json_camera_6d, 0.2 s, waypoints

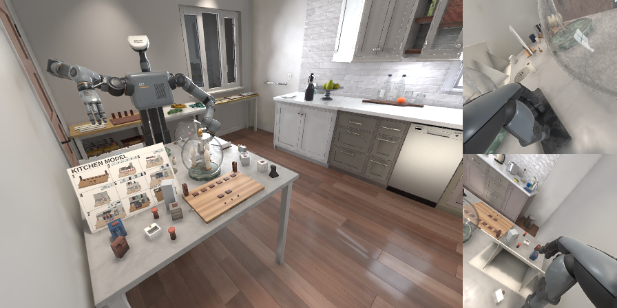R -634 -175 939, 5 89 45, 57 35 -75, 96, tips 17 -13 122, 29 106 123, 6 107 125, -18 107 121. L -203 -8 1448, 5 90 43, 79 -30 53, 26, tips 18 -27 123, 26 -70 125, 6 -70 125, -13 -40 67. Base. Camera 1524, -5 -89 -45
{"right": {"position": [-0.634, -0.175, 0.939], "rotation": [0.821, -0.295, 0.489, 0.569, 0.347, -0.746], "gripper": 0.096, "thumb": [0.017, -0.013, 0.122], "index": [0.029, 0.106, 0.123], "middle": [0.006, 0.107, 0.125], "ring": [-0.018, 0.107, 0.121]}, "left": {"position": [-0.203, -0.008, 1.448], "rotation": [-0.612, -0.316, 0.725, 0.789, -0.302, 0.534], "gripper": 0.026, "thumb": [0.018, -0.027, 0.123], "index": [0.026, -0.070, 0.125], "middle": [0.006, -0.070, 0.125], "ring": [-0.013, -0.040, 0.067]}, "base": [0.000, 0.000, 0.000]}

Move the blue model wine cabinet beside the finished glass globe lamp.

{"right": {"position": [-0.632, -0.175, 0.938], "rotation": [0.821, -0.294, 0.490, 0.569, 0.348, -0.745], "gripper": 0.096, "thumb": [0.017, -0.013, 0.122], "index": [0.029, 0.106, 0.124], "middle": [0.006, 0.107, 0.125], "ring": [-0.018, 0.107, 0.121]}, "left": {"position": [-0.163, -0.008, 1.462], "rotation": [-0.680, -0.287, 0.674, 0.732, -0.320, 0.602], "gripper": 0.033, "thumb": [0.016, -0.020, 0.125], "index": [0.025, -0.070, 0.125], "middle": [0.006, -0.071, 0.125], "ring": [-0.013, -0.040, 0.066]}, "base": [0.000, 0.000, 0.000]}
